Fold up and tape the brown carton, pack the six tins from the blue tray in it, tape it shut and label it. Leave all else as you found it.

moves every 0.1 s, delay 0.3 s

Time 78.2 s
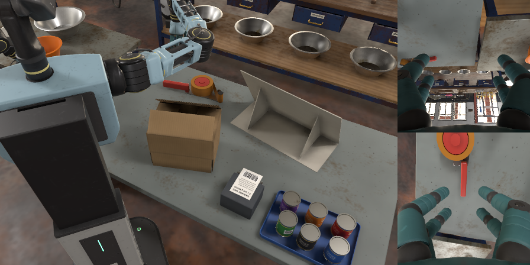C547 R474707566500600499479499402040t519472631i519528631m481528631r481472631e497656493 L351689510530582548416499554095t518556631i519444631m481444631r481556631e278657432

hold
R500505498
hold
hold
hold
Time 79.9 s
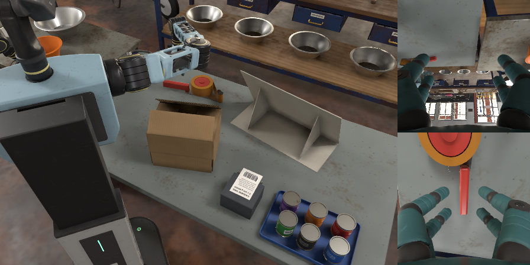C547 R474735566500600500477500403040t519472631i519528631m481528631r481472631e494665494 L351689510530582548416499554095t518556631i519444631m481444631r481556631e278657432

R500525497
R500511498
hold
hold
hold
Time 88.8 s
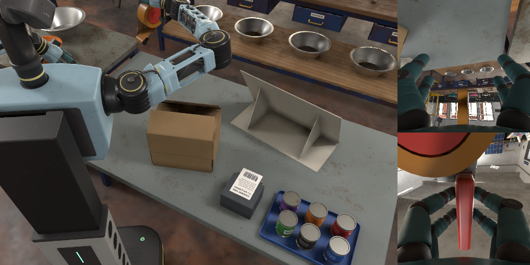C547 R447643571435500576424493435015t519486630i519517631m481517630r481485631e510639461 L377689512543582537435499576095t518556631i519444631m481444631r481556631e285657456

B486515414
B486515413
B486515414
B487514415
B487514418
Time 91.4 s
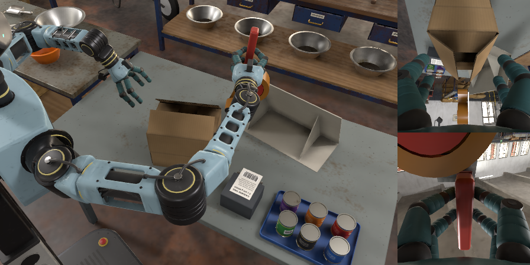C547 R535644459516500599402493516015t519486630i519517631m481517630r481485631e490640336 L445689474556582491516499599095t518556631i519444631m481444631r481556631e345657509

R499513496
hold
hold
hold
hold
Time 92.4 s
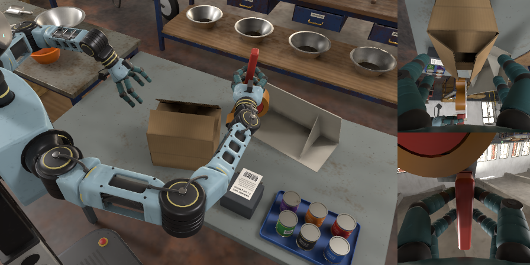C547 R537658456516500599402492516015t519486630i519517631m481517630r481485631e490649335 L446689474556582491516499599095t518556631i519444631m481444631r481556631e345657509

Rt500520491m501466480e499518503
hold
hold
hold
hold
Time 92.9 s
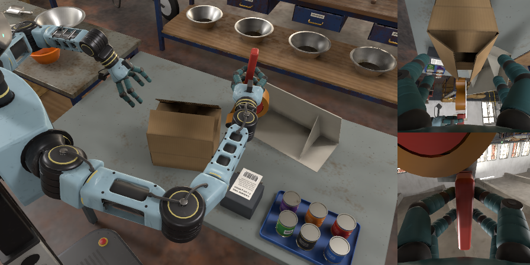C547 R537658456516500599402492516015t519486630i519517631m481517630r481485631e490655334 L446689474556582491516499599095t518556631i519444631m481444631r481556631e345657509

R498511502500500499500 L515511497499500495500
R497525505 L532522494498500491500
R498537507500499499500 L540533492498500489500
R499540507 L536538493498499489500
R498539506 L522540495498499490500
R494536506500500499500 L510540497499500492500
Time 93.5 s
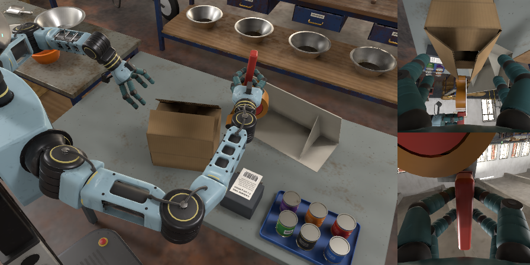C547 R536662456516500599402493516015t519486630i519517631m481517630r481485631e489659335 L450692473560580491516500599095t518556631i519444631m481444631r481556631e348659508

R487526505 L501535499499500494500
R481515505499500500500 L498529500
R481506504500500505500 L498520500t501499500
R484501504501500510500 Li500501500
R490500503502500513500
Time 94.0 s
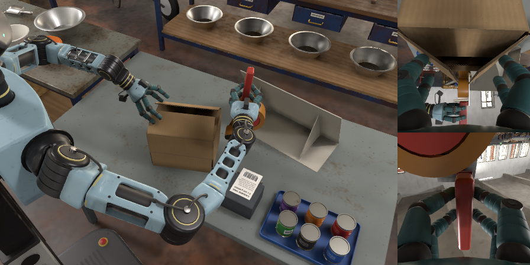C547 R536678459516500599401494515015t519485630i519517631m481517630r481485631e487670339 L461708471569571489516500599098t518557631i519443631m481444631r481556631e351669505

R494499502502500512500 Lt502500500
R497497501502500509500t500522490i501468481m501466480
R497494501 Lt503500500
R497487501i501471483m501466480r501533480
R497480501 Lt503501500
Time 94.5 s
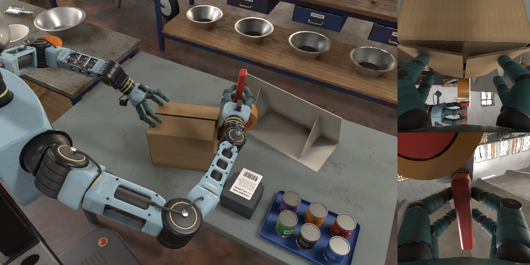C547 R530680460516500599403482516016t518483631i519514630m481517630r481486631e487671338 L461711471570570489516500599095t517556631i519444631m481444631r481556631e350671505

R497474501500499502500 Li500501501
R496471501500499500500
R493471501499499495500 L498508501t502501501
R489472502498500489500 Li500501501
R482475504498500484500
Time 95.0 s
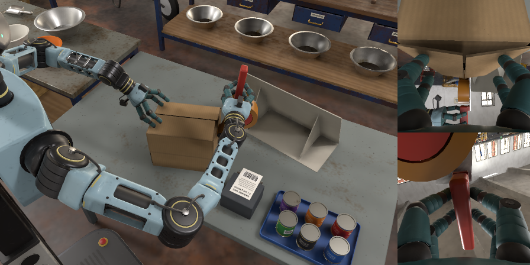C547 R530675460516500599403479516016t518482631i519513630m481517630r481486631e488668338 L461711471570570489516500599096t518556631i519444631m481444631r481556631e350671505

R475478505497500482500t501524489i500470482r500534479
R467484506497499484500
R461490507498499486500i500468481
R459497508499499489500 Lt502501499
R459502508499500491500
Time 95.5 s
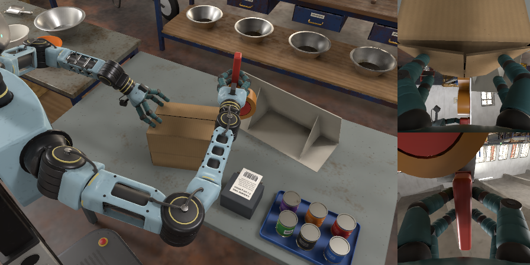C547 R525664461516500599401497516016t518484631i519516630m481516630r481485631e489661336 L461711471570570489516500599095t518556632i519444631m481444631r481556631e350671505

R458503508499500492500 Lt502501499
R455502508499500492500
R451502508498499492500
R447502509498499493500
R448502509499499495500
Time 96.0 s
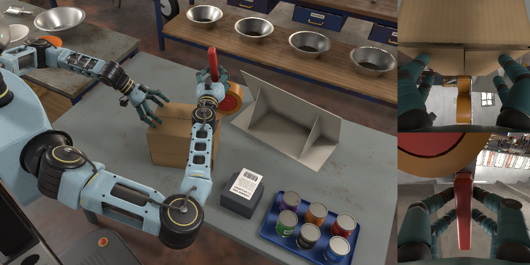C547 R509663464516500599402515516015t519484630i519516630m481517630r481485631e488661334 L461712471570570488516500599096t519556631i519444631m481444631r481556631e350671505

R450501509
R453501508
R453501508
R453501508
R453500508 Lt501500500i500499500
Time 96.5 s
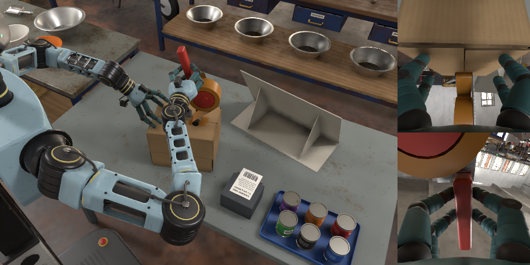C547 R487663467516500599404524515015t519484631i519516630m481517630r481485631e489662337 L461712471570570488516500599096t519556631i519444631m481444631r481556631e350671505

R456500508
R461500507500500500500
R474500505499500497500e501504519
R487500502499500494500e502497510
R496500501499499494500e502495503
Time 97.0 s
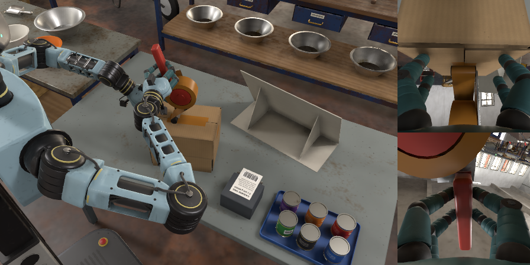C547 R468663470515500599404524515015t519484631i519516630m481517630r481485631e490666346 L461712471570570489516500599096t519556631i519444631m481444631r481556631e350671505

hold
hold
hold
hold
Lt501501501
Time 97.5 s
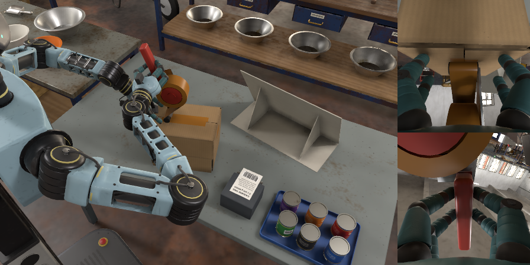C547 R461663471515500599406530514015t519485630i519516630m481516630r481485631e490667351 L461712471570570489516500599096t519556631i519444631m481444631r481556631e350671505

R500500500500501499500
R501500500
Li500500499
Lt500501500i500501500m500501501r500499501
Lt500497500i500506501m500507501r500493501
Lt500493501i500512502m500513502r500487502
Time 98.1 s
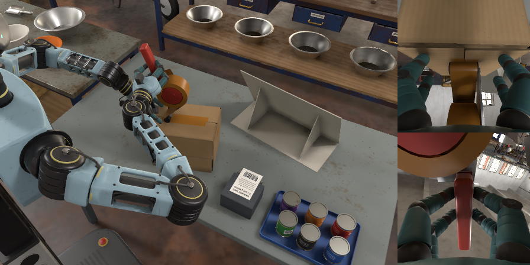C547 R461663471516500599406530515015t519485630i519516630m481516630r481485631e490667351 L461712471570570489516500599096t519556632i519444631m481444631r481556631e350671505

Lt500491501i500515502m500514501r500486501
L494498501500500501500t500483501i500526501m500522499r500477499
L487486504500499501500t501474500i500541497m500534495r500466495
L472474512498495502500t501472497i500543492m500535491r500465491
L455462521496489503500t500470492i500539486m500535486r500466486
Rt500521490i500466480r500535478 L441455528494484505500t500470489i500532483m500531484r500470484
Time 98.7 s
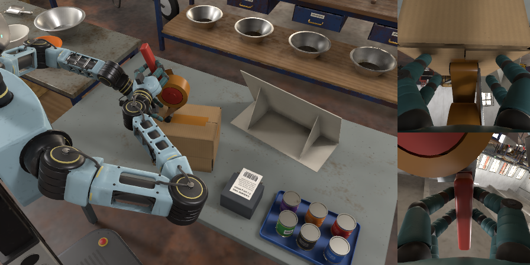C547 R462663471516500599406530515015t519485630i519516630m481516630r481485631e490667351 L460712471570570489516500599083t518550632i519450632m481459633r481541633e350671505

L437450531492481507500t500496502i500496505m500494506r500506506
L443444531491478508500t500499505i500488509m500492507r500509507
L453435529490476509500t500504505i500489509m500493506r500507506e466464498
R496500499499500497500 L461428527489474509500t500498502i500496504m500499503r500501503e481465498
R490501500498500492500 L465424527489474509500t500496498i500505499m500506498r500494498
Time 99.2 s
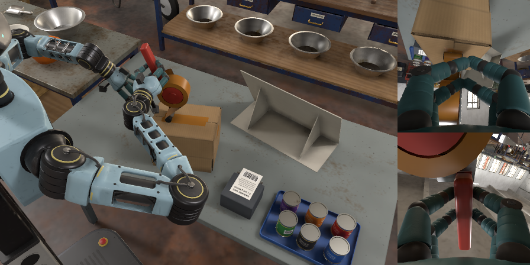C547 R462663472516500599406530515015t519485630i519516630m481517630r481485631e490667351 L441696480568573496499507600000t518511626i519499622m481494625r481506625e332662507

R481504502497500487500 L468424525488473509500t500485493i500520490m500521490r500480490
R472506504497500484500 L473424521488472510500t500496498i500504498m500505498r500495498
R466509505497500482500 L490428510488472510500t500494498i500509496m500510496r500490496
R463512505497500481500 L515436495488471510500t500502501i500499501m500499501r500501501e567467508
R464515504497500480500 L541449478488471510500t500497499i500507498m500508497r500493497e587462501
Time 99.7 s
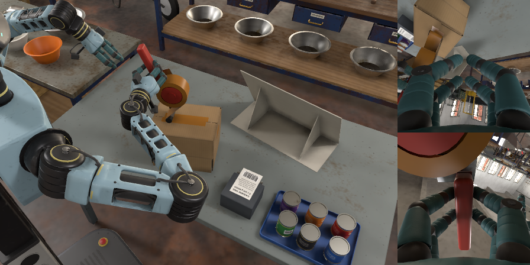C547 R459664472516500599408537515015t519485630i519516630m481517630r481485631e490666353 L424667493558581507461520590000t518509629i519494629m481494629r481507628e322648506

R465517504497500480500 L560461465489472510500t500503502i500494503m500495502r500504502e593454488
R466519503496499481500 L571477458491475509500r500504502e588455476
R467522503496499481500 L575493457493478507500e582464467
R468524503496499480500 L575509460494481505500e575479463
R469526504497500480500 L575522463494483504500e570492460
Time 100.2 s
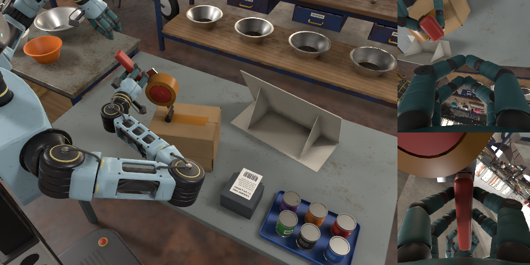C547 R444670475516500599423562513015t519485630i519516630m481517630r481485631e488671366 L431642491541591511425526561000t518509629i519495629m481494629r481507629e349634508

R471527504496500480500 L574531465495485503500
R473529504496500481500 L573536466495486503500
R475531503496499481500 L568544468496488502500
R476533502496499481500 L560553472497489501500
R479533502496499481500 L546564480498492500500
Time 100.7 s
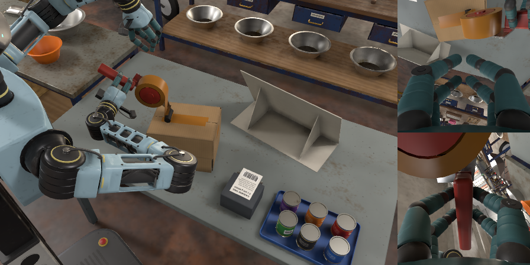C547 R430680476516500599445583509015t519485630i519516630m481517630r481485631e483675378 L463645475527596511408522534005t518511631i519489631m481490631r481511631e382624492

R482531502496500482500e487507517 L529574489499495499500
R487524502497500488500e490505513 L515580496
R491514502499500496500 L505584501500499499500
L501584503
R498501500500500503500i501468481 L499584503
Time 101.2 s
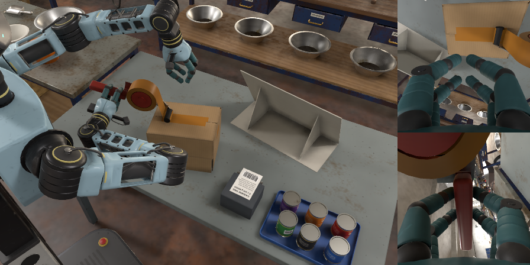C547 R421694478516500599472596505015t518484630i519516630m481517630r481486631e477680386 L487669465521597509404519519005t518511631i519489631m481489631r481511631e402633473

R499500499500500503500 L499574502500500499500
L498558501e499525500
R497500500500500504500 L498537500e499514499
R492500500501500506500 Le500506499
R484500501501500507500
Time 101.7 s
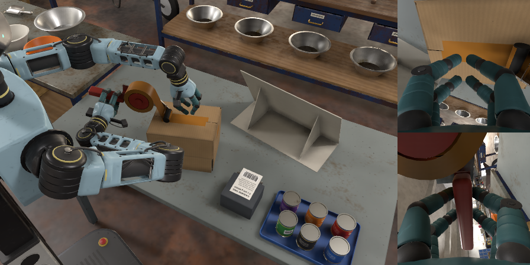C547 R419698478516500599476597504016t518484631i519516630m481518630r481486630e475681388 L489705466521597509403519518005t518511631i519489631m481489631r481511631e402651476

R476500502r500532479
R472500504 L500502500t500503501
R472500504500500502500 Lt500503502
R473500504500499497500 Lt500504502
R475502503498499491500
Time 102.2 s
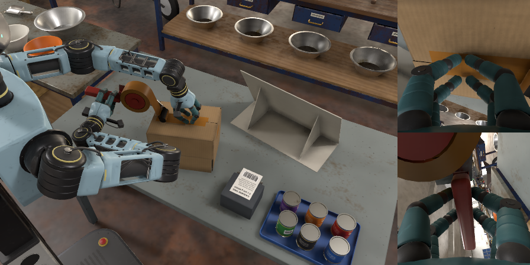C547 R415698479516500599472596504016t518483631i519515630m481519631r481487630e472683390 L489714466522597509404520518003t518509630i519489631m481489631r481511631e402655476

R476507503497499486500 Lt500505502
R477514503497500484500
R480521503498500487500 Lt501506503
R485527502499500492500t500518492i500464480m500465480r500534479
R493527500
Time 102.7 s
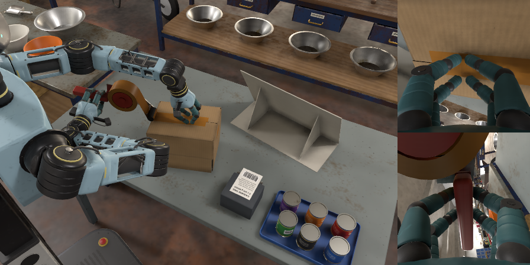C547 R403699480516501599481598502016t518485630i519517630m481518630r481486630e464686397 L489714466522597509404520518003t518509630i519489631m481489631r481511631e402655476

R500523498499500498500e495503500 Lt500507503
R506515497499499497500e503498499
R512507497499500495500
R512503498 Lt500508502
R508501498 Lt500508503
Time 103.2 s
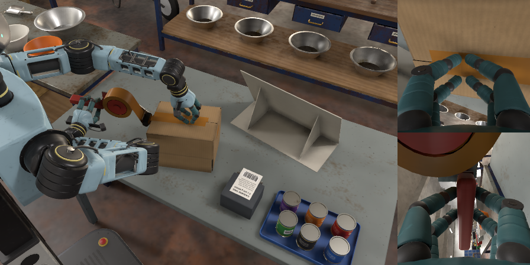C547 R398710481516500599492600501016t519487630i519518631m481517630r481486630e457690399 L489713467522597509404520518004t519509631i519489631m481489631r481511631e402655476

R505505499500500499500
R503510499500500500500 Lt499509503
R503515499500500500500 Lt499510503
R502517499
R502517499 Lt500511503
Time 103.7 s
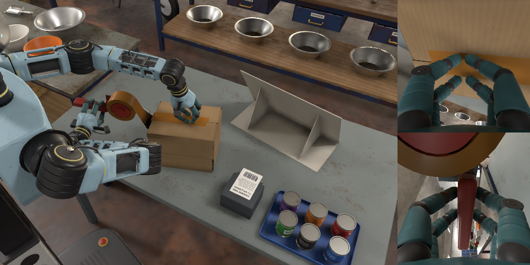C547 R401712481516500599495600501016t519487630i519519631m481517630r481485631e459689398 L489713467522597509404520517003t519509631i519489631m481489631r481511631e402655476

R502516499
R502512499 Lt500511503
hold
R499502501 Lt500511504
R494500505499500497500t499517492i501463478r501534478 Lt500512504
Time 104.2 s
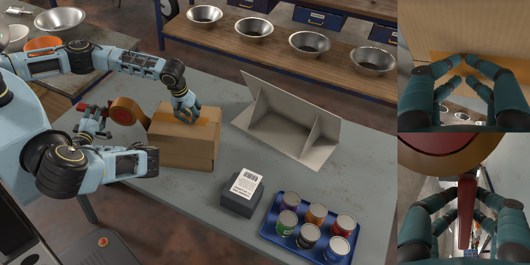C547 R401719480515500599493600501016t519487630i519519631m481517630r481485631e457691397 L489713466522597509404520517004t519509630i519489631m481489631r481511631e402655476

R489496511499500496500
R485491516499500495500
R487490516499500495500
R492492510
hold
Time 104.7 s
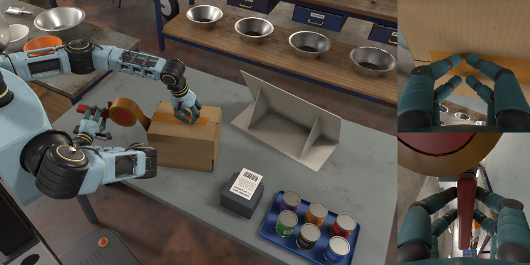C547 R400721482516500599494600501016t519487630i519519631m481517631r481486630e455692398 L489713466522597509404520517005t519511631i519489631m481489631r481511631e402654476

R499498500 Lt500512503
R499499500500500498500
hold
R499499500499500497500
hold
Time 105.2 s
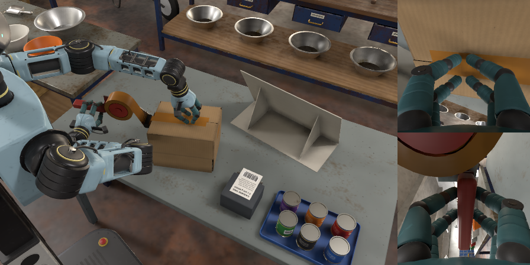C547 R397718486516500599497600500016t519487630i519518631m481517631r481486630e452692401 L489713466522597509404520517005t519511631i519489631m481489631r481511631e402654476

Lt500512504
hold
L499489499t500526502i500487500m500487500r500513500
L500464498t500539499i500476500m500475500r500524500
L501439496t500549494i500466500m500465500r500534500
L501423494t500532496i500464500m500464500r500536500
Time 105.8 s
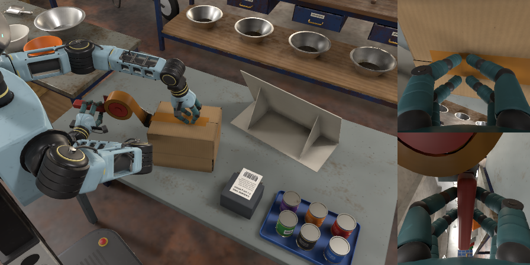C547 R397718486516501599499600499016t519487630i519518631m481517631r481486630e452691401 L489713466522597509404520517005t519511631i519489631m481489631r481511631e402654476

R499499498 L499420493t500511499i500474499
L495420495t500498502
R500499499500500498500 L485424498t500494502e494463501
L471430503e484466516
R501488503501500500500 L454440508e472473533
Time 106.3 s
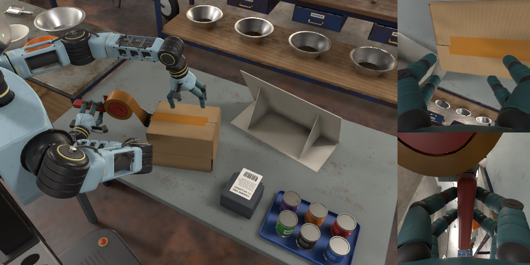C547 R397718487516501599499600499016t519487630i519518631m481517631r481486630e452691401 L490690465522597509404520518096t519562629i519450632m481450632r481550632e403644475

R504468509501500504500 L440452512e462482543
R507450514501500507500t500517493i501463478m501465479r501534479e515481507 L431462515
R509440517501500508500e517477508 L428468517
R510437516502500508500e516477508 L427470517e447487538
R513437515503500509500e515478506 L427471516e442482531
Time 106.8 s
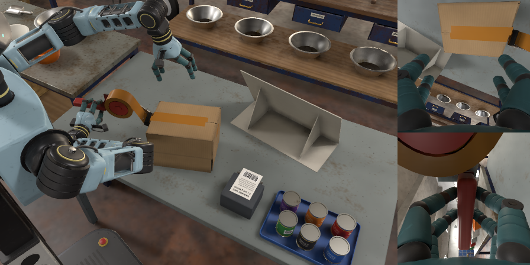C547 R398715487516500599497600500016t519487630i519519631m481517631r481486630e453690401 L477662467523597510404521518096t519556631i519444631m481444631r481556631e394631484

R522444509503500508500 L426471515e438479525
R536455502502500507500 L426471515e435478519
R550467493502500506500i501463477m501465479r501534479 L426471515e435483514
R559475488502501506500 L428471515e434485508
R562479486502501505500 L441476511e447491503
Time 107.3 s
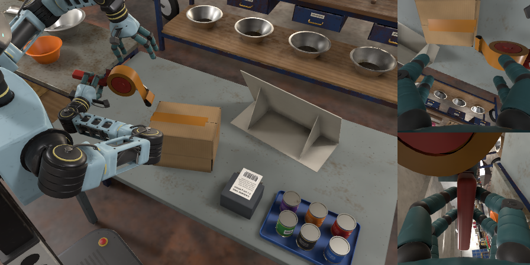C547 R403689495516501599482598502016t519487630i519518631m481517631r481486630e461681404 L446649474524597510404522518096t519556631i519444631m481444631r481556631e370625500

R562481485502501505500 L464485506e468495500
R561482484501500505500
R562482482501500505500 L497498499
R561483480501500505500
R559482477502501505500
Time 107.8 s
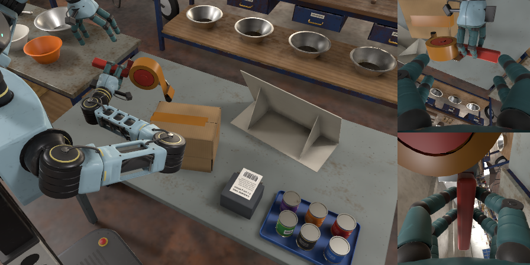C547 R427678491516501599472596504016t519487630i519518631m481517631r481486630e478674390 L418638480524597510404522518096t519556631i519444631m481444631r481556631e344619503

R557482474502501505500
R556482472502501505500e513480445
R556482472501500506500
R556482472501500506500
R556484474501500509500 L504507498501507499500
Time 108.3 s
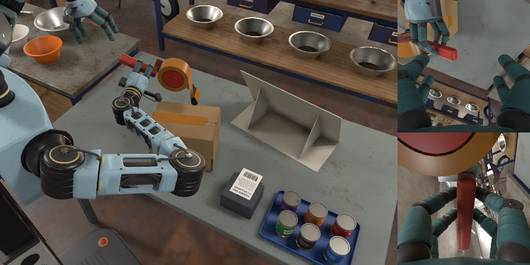C547 R453671483516501599463593505016t519487630i519518631m481517631r481486630e490666367 L418638480522597509404520518096t519556631i519444631m481444631r481556631e344619503

R556487479500501516500 L511521496503518497500
R555490484499501522500 L517533495504529495500
R554491487499502525500 L521540494506534493500
R552492487500502526500 L522542494506536493500
R551492487501502526500 L522542494508536492500
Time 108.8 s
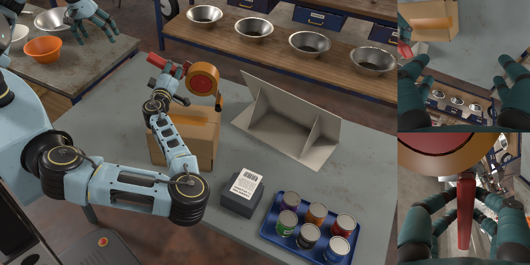C547 R478664472515502599449586506016t519487630i519518631m481517631r481486630e492659345 L420640480524597509406521525096t519556631i519444631m481444631r481556631e344620504

R551492487502502526500 L521542493508536492500
R550493487503502525500 L521542493509535491500
R549492487504502525500 L522542493510535490500
R548493488505503525500 L522542494511534489500
R548492488507503525500 L522542494512534489500
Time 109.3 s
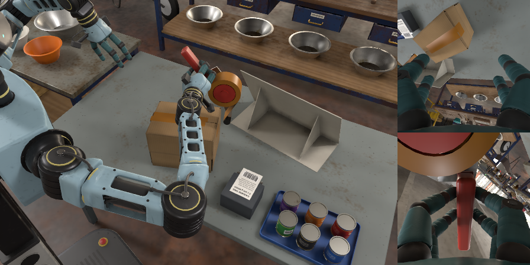C547 R501662467515508599420559507016t519486630i519518631m481517631r481486630e490653336 L430658478536593503434524571096t519556631i519444631m481444631r481556631e344631508

R548493487508503525500 L521542494513533489500
R548492487509502525500 L522542493514533488500
R548493487509502525500 L522542493515533488500e504521502
R539494490508501520500 L517534494513527490500e505514500
R523496494505501512500 L509520497508516493500e501509500
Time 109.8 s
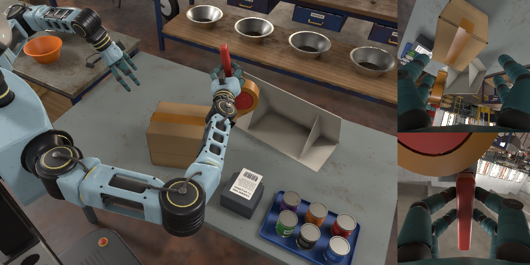C547 R523659462515506599403522513016t519486631i519518631m481517631r481486630e490649335 L441676475548587496481515597096t519556631i519444631m481444631r481556631e345642509

hold
hold
hold
hold
L499500500
